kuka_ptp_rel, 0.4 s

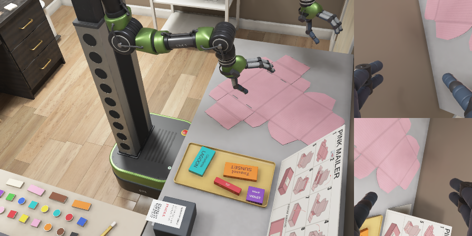R joints -2 1 102 4 -93 -22, 584 -152 253, 69 32 -64, 58 27 77, 112, tips 0 -65 145, 12 64 146, -12 64 146. L joints 2 38 47 5 -76 -28, 794 185 245, 69 -33 -64, -58 27 -77, 92, tips 0 55 146, 12 -54 147, -12 -54 147. Torso joints 845. Base. Camera 697 -1079 1096, -29 60 -75, 93 34 -9

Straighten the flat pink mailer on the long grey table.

R: PTP_REL {A1 -0.03, A2 -0.01, A3 -0.60, A4 -0.01, A5 0.61, A6 -0.01}
R: GRIP(111.7)
L: PTP_REL {A1 -0.05, A2 0.12, A3 -0.84, A4 0.01, A5 0.72, A6 -0.01}
L: GRIP(92.7)
SET_torso({t1 -19.6})
